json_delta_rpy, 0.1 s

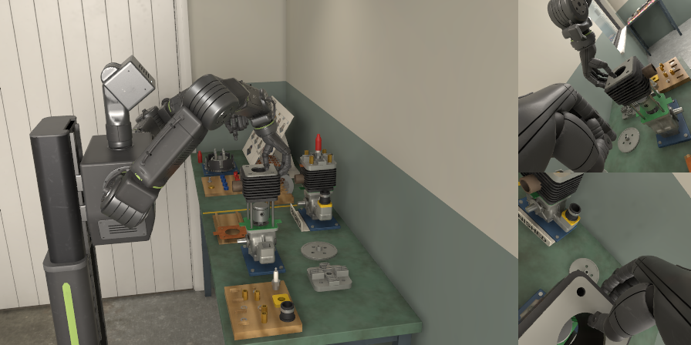R 458 13 271, -28 -4 -96, 96 3 -28, 20, tips 13 27 104, 18 59 105, 3 59 105, -10 57 102, -22 54 91. L 388 241 311, 12 -29 -95, -36 88 -31, 0, tips 18 -37 67, 14 -40 105, 5 -37 62, -9 -34 56, -19 -32 50. Base. Camera 182 -1382 776, 16 93 -34, 98 -18 -2

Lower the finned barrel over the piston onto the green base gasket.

{"right": {"position": {"x": 0.4, "y": 0.3, "z": -4.8}, "grip": 0.05}}
